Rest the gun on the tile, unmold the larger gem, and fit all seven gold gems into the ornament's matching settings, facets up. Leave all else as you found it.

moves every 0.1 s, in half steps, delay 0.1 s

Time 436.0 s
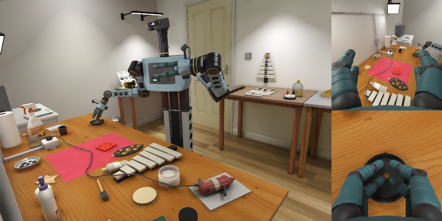C516 R341628657445581478462500593014t519485633i519515633m481515633r481486633e448583675 L494523475406507533534503594112t519566631i519434631m481434631r481566631e567561517

Rt500462497i500534498m500532498
Rt500479497m500518497
Rt500488497i500515496m500515496r500485496
Rt500493498i500511497
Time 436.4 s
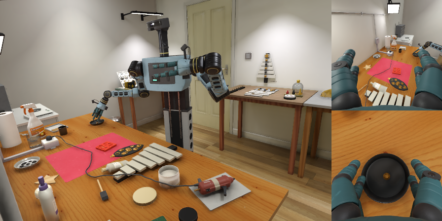C516 R341628657445581478462500593098t519441633i519555634m481555634r481445634e448583675 L494523475406507533534503594112t519566631i519434631m481434631r481566631e567561517

hold
R498506500498500501500t500510499i500491499m500491499r500509499
R492516498496500507500m500490499r500510499
R490522498496500509500t500510499i500490499m500490499r500510499
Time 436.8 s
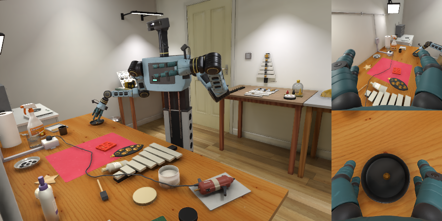C516 R341628657445581478462500593110t519437632i519563632m481562632r481438632e448583675 L494523475406507533534503594112t519566631i519434631m481434631r481566631e567561517

R490522498495500511500t500511499i500490499m500491499r500509499
R492516498t500512497i500489499m500489499r500511499
Rt500513491i500488494m500489494r500512494
Rt500518483i500487487m500487488r500513488
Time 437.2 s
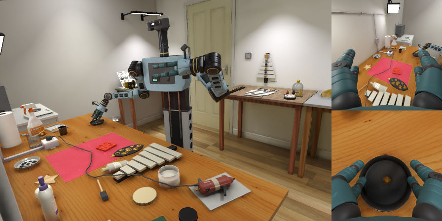C516 R339632656441577476462500593079t519453630i519549631m481549631r481451631e448585673 L494523475406507533534503594112t519566631i519434631m481434631r481566631e567561517

Rt500515485i500484483m500483483r500517483
Rt500511488i500487485m500486485r500513485
Rt500508493i500490489m500490489r500510489
Rt500508496i500491493m500492493r500508493
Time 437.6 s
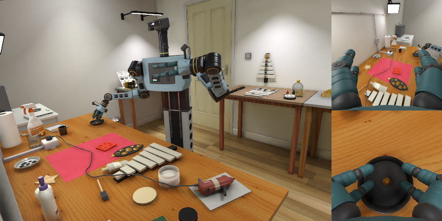C516 R339632656441577476462500593042t519473613i519531616m481530616r481470616e448585673 L494523475406507533534503594112t519566631i519434631m481434631r481566631e567561517

Rt500509498i500491496m500492496r500508496
Rt500505500i500490499m500491498r500509498
Rt500504500i500495499m500494499r500506499
Ri500495500m500495500r500505500
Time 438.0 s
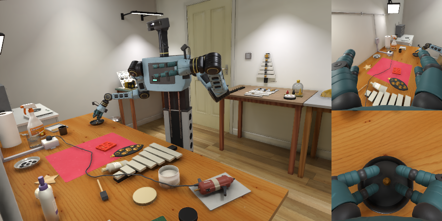C516 R339632656441577476462500593022t519482609i519520609m481521609r481479609e448585673 L494523475406507533534503594112t519566631i519434631m481434631r481566631e567561517

Rt500502499i500498499m500498499r500502499
Rt500501500i500498500m500498500r500502500
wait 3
R494520499500502502500
R489540495
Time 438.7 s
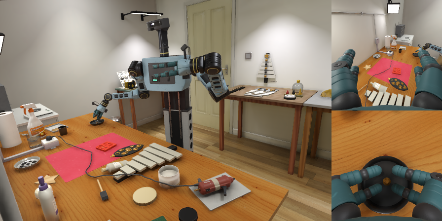C516 R339632656441577476462500593015t519485609i519516609m481516609r481484609e448585673 L494523475406507533534503594112t519566631i519434631m481434631r481566631e567561517

R487550495
R492546498
R498530500
hold
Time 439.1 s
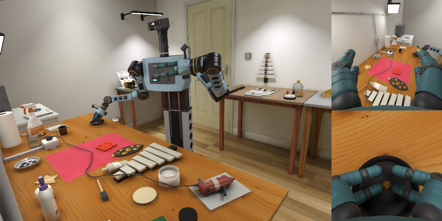C516 R337639655440576476463500593015t519485609i519516609m481516609r481484609e446587671 L494523475406507533534503594112t519566631i519434631m481434631r481566631e567561517

hold
R501506502
hold
Rm500500501r500500501
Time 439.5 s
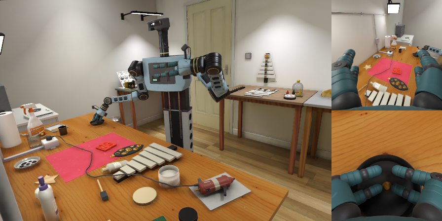C516 R337640655440576476463500593015t519485609i519516609m481516608r481484608e446587670 L494523475406507533534503594112t519566631i519434631m481434631r481566631e567561517

Rt500505500i500495500m500496501r500504501
hold
Rt500505500i500495500m500496501r500504501
Rt500505500i500495500m500496501r500504501
Rt500505500i500495500m500500501r500500501
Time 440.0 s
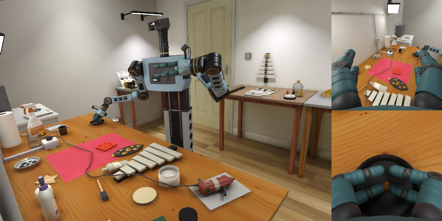C516 R337640655440576476463500593006t519489609i519511609m481512608r481488608e446587670 L494523475406507533534503594112t519566631i519434631m481434631r481566631e567561517

Rt500505500i500495500
Rt500500499i500499500m500499500r500501500
Rt500500498i500499498m500497498r500503498
Rt500500499r500503499
hold
